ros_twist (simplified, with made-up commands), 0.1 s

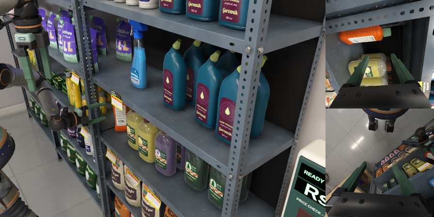R 383 -1 547, 0 0 -100, 0 100 0, 80. L 376 465 191, 66 75 -11, 11 5 99, 66. Camera 819 -697 863, -12 87 -48, 99 13 -1

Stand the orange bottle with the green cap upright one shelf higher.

right_twist: {linear: {x: 0.000, y: 0.000, z: 0.000}, angular: {x: 0.00, y: 0.00, z: 0.00}}
right_gripper: {position: 0.080}
left_twist: {linear: {x: 0.024, y: 0.065, z: 0.036}, angular: {x: -0.78, y: -1.33, z: 0.65}}
left_gripper: {position: 0.066}
